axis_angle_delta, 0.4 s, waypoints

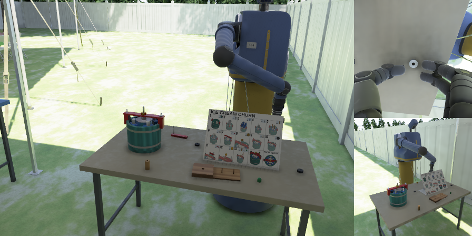R 452 150 28, 0 -1 -100, -100 -7 0, 34, tips 0 -29 158, 15 28 160, -15 27 160. Base. Camera 2317 -8 822, -91 -24 -35, -26 97 1

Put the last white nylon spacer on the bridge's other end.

position: 0.1 -0.3 -3.1; rotation: 0.14 0.07 0.99 0.5; gripper: 3.4; thumb: 0.0 0.0 0.0; index: 0.0 0.0 0.0; middle: 0.0 0.0 0.0
base: 0.0 0.0 0.0
